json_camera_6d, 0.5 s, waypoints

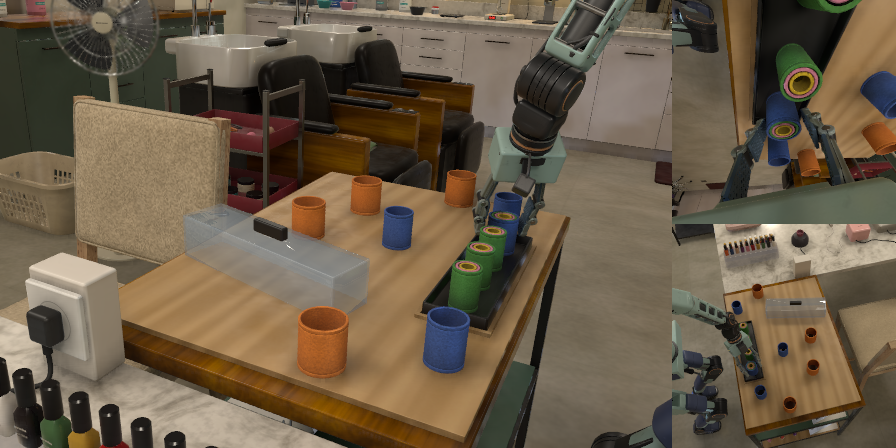R 277 -2 1055, -3 65 76, -100 -3 -2, 61. Base. Camera 443, 4 -93 -37
{"arm": {"position": [0.277, -0.002, 1.055], "rotation": [-0.014, 0.755, -0.655, -0.999, -0.033, -0.016], "gripper": 0.061}, "base": [0.000, 0.000, 0.000]}

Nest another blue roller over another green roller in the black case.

{"arm": {"position": [0.290, -0.057, 1.069], "rotation": [-0.006, 0.756, -0.654, -0.999, -0.029, -0.024], "gripper": 0.061}, "base": [0.000, 0.000, 0.000]}
